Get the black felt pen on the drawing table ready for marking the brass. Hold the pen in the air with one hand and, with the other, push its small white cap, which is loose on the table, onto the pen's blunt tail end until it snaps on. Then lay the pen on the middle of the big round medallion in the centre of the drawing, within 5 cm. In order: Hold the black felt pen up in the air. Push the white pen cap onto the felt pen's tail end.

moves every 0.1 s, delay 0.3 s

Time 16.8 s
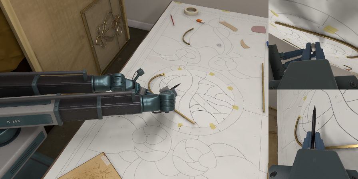C544 R542703458517557581547567443009e506667407 L530706449576561522444544570011e457667435

hold
L498497499
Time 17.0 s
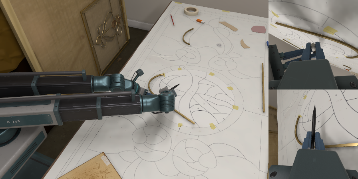C544 R541703458516557580547567443009e506667406 L529706448576561522444544570011e456667434

hold
L498497499500500500523
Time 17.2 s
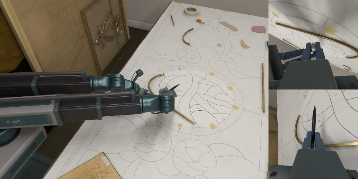C544 R541703458516557580547567443009e506667406 L529706448576561522444544570011e456667434

hold
hold
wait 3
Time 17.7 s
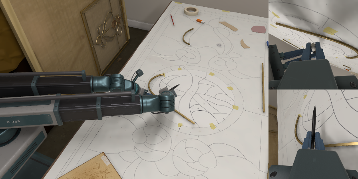C544 R541703458516557580547567443009e506667406 L529706448576561522444544570016e456667434

R500498501500501499500 L499497501500500500500
R504501504497503497500 L498496509499498499500
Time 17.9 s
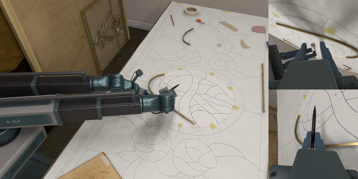C544 R541703458516557580547567443009e506667406 L529706448576561522444544570034e456667434

R510504508495505494500 L495494519498497497500
R518505510493508491500 L491493532498496497500
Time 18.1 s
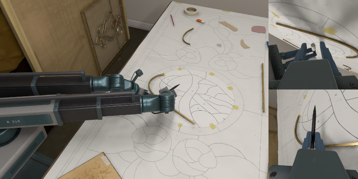C544 R541703458516557580547567443009e506667406 L529706448576561522444544570034e456667434

R524505509491509489500 L487494541497494497500
R526503509491510488500 L486494544497494497500
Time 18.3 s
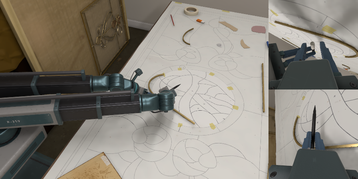C544 R543705460521559578547563439009e505667409 L528705452577560523444546568034e455667436

R527500508491511487500 L485495543497494497500
R526498508492511487500 L485495542497494497500
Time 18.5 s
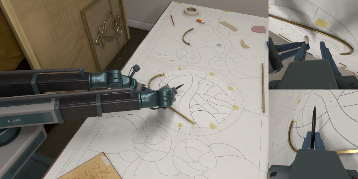C544 R547706461529561574547558433009e504667411 L527704458577559524442548566034e454667439

R524497506491510488500 L485495540496494497500
R523498505489509489500 L485495542497494497500
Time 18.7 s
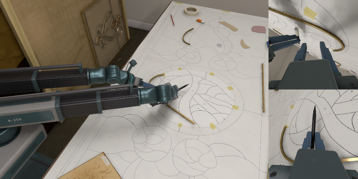C544 R553707463539563567547549426009e504667416 L524703467577558526441551562034e451667446

R521500504487508491500 L486495541497494497500
R519505501485506494500 L487495538497495497500
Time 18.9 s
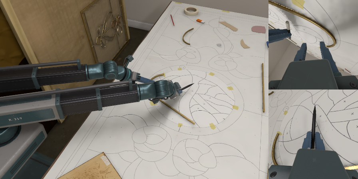C544 R559707465550563559545540420009e503667422 L521703476577557528439554558034e448667453

R516508500484505497500 L487495535497495497500
R512508500485505499500 L489496528498496498500
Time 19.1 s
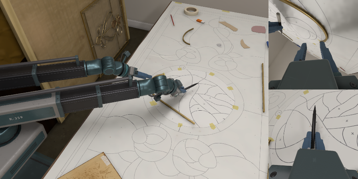C544 R565708466560564548542526413009e503667430 L517702487577556531438557553034e444667463

R509506500487504500500 L492496520499497498500
R507503500491504500500 L494496514499498499500
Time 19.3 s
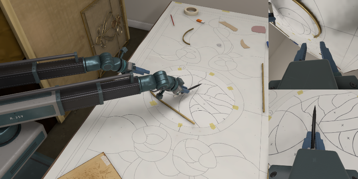C544 R568709466562567541540517410009e504667433 L516702493577555532437559550034e443667466

R505500501494503499500 L496497509500498499500
R502499501496502499500 L497497504
